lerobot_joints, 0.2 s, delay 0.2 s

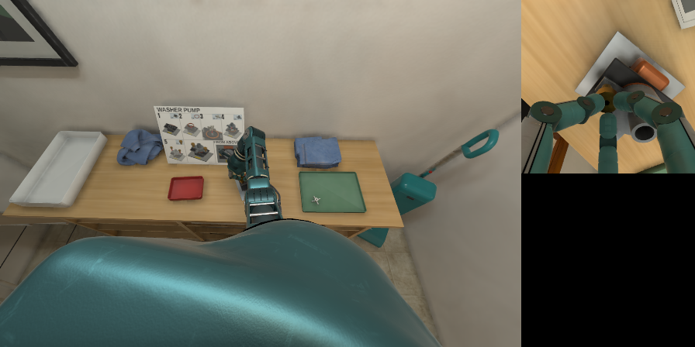R joints -30 33 59 38 -105 75, 443 282 120, 0 0 -100, 78 -63 0, 13, tips 0 -13 152, 13 8 154, -14 8 154. Torso joints 827. Base. Camera 91 29 885, 46 21 -87, 41 -91 0
{"j1.pos": -29.7, "j2.pos": 33.5, "j3.pos": 59.0, "j4.pos": 38.2, "j5.pos": -105.4, "j6.pos": 74.8, "grip.pos": 9, "thumb_x.pos": 0.0, "thumb_y.pos": -13.2, "thumb_z.pos": 152.5, "index_x.pos": 13.0, "index_y.pos": 7.5, "index_z.pos": 154.2, "middle_x.pos": -13.7, "middle_y.pos": 7.9, "middle_z.pos": 154.1, "t1.pos": 826.6, "forward.pos": 0.0, "left.pos": 0.0, "turn_left.pos": 0.0}

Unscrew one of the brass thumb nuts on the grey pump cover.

{"j1.pos": -29.9, "j2.pos": 22.1, "j3.pos": 78.6, "j4.pos": 35.3, "j5.pos": -82.0, "j6.pos": 118.0, "grip.pos": 7, "thumb_x.pos": 0.0, "thumb_y.pos": -13.3, "thumb_z.pos": 152.3, "index_x.pos": 12.5, "index_y.pos": 7.1, "index_z.pos": 153.1, "middle_x.pos": -12.2, "middle_y.pos": 7.0, "middle_z.pos": 153.0, "t1.pos": 826.9, "forward.pos": 0.0, "left.pos": 0.0, "turn_left.pos": 0.0}
